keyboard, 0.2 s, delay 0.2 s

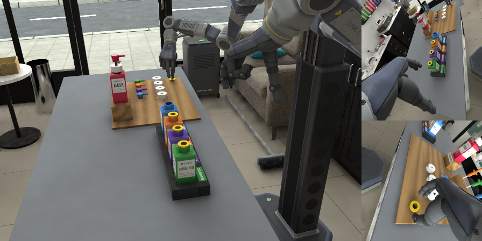R -61 576 1593, 0 100 0, -17 0 -99, 50, tips 15 15 124, 24 79 126, 6 80 125, -10 40 66, -21 39 59. L 135 276 655, 0 100 0, 70 0 -72, 96, tips 15 12 123, 23 -106 124, 6 -106 125, -10 -40 66, -21 -39 60. Base. Camera 627, -2 46 89, 100 3 0

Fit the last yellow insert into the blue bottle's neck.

R> s1
